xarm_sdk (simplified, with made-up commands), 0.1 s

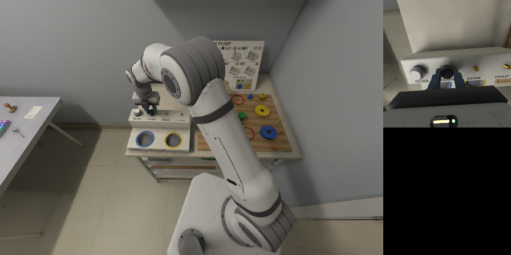R 359 529 134, 0 -1 -100, 33 -95 1, 29. Base. Head 20 57. Camera -11 174 717, 51 19 -84, 35 -94 0
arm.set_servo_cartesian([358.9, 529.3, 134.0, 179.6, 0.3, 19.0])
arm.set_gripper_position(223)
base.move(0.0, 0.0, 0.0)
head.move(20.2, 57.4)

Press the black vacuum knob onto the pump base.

arm.set_servo_cartesian([358.9, 529.3, 128.8, 179.6, 0.2, 19.0])
arm.set_gripper_position(0)
